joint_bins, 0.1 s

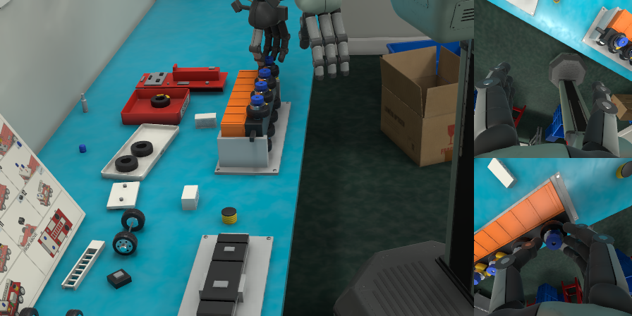R joints 125 38 -123 132 -64 13 -44, 404 -175 158, 1 0 -100, -74 -68 -1, 34, tips 0 -26 145, 23 25 147, 0 25 147, -23 25 147. L joints -27 137 50 124 -74 39 -109, 421 242 318, 0 0 -100, 0 -100 0, 126, tips 0 76 145, 23 -74 147, 0 -74 147, -23 -74 147. Torso joints 688. Base. Camera 826 1428 808, -17 -86 -49, -97 24 -7

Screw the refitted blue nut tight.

131 126 123 128 133 129 86 68 128 128 128 128 128 128 128 128 128 128 128 128 128 128 128 128 128 127 128 255 128 128 128 128 128 128 128 128 128 128 128 128 129 128 128 128
